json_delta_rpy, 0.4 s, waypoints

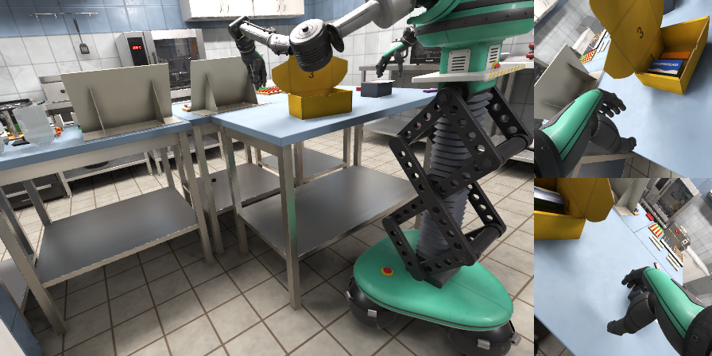R 390 -254 982, 1 -1 -100, 98 22 1, 78, tips 15 0 124, 21 93 125, 4 94 125, -12 94 122, -28 95 107. L 541 366 1014, 0 -1 -100, -62 78 -1, 56, tips 15 -11 125, 21 -82 125, 4 -82 125, -13 -83 122, -28 -85 109. Base. Camera -406 992 1117, 77 -50 -40, -58 -81 -9

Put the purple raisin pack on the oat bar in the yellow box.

{"right": {"position": {"x": -22.4, "y": -161.2, "z": -9.4}, "rotation": {"roll": -0.2, "pitch": 0.1, "yaw": -23.1}, "thumb": {"thumb_x": -0.1, "thumb_y": 0.3, "thumb_z": 0.0}, "index": {"index_x": 0.0, "index_y": 0.1, "index_z": 0.0}, "middle": {"middle_x": 0.0, "middle_y": -0.2, "middle_z": 0.0}, "ring": {"ring_x": 0.0, "ring_y": 0.1, "ring_z": 0.0}, "little": {"little_x": 0.3, "little_y": -0.5, "little_z": 0.5}}, "left": {"position": {"x": 0.3, "y": 0.2, "z": -0.2}, "thumb": {"thumb_x": -0.1, "thumb_y": -0.1, "thumb_z": 0.0}, "index": {"index_x": 0.0, "index_y": -0.2, "index_z": 0.0}, "middle": {"middle_x": 0.0, "middle_y": -0.2, "middle_z": 0.0}, "ring": {"ring_x": 0.0, "ring_y": -0.2, "ring_z": 0.0}, "little": {"little_x": -0.1, "little_y": -0.2, "little_z": -0.1}}, "base": {"forward": 0.1, "left": 0.0, "turn_left": 0.0}}
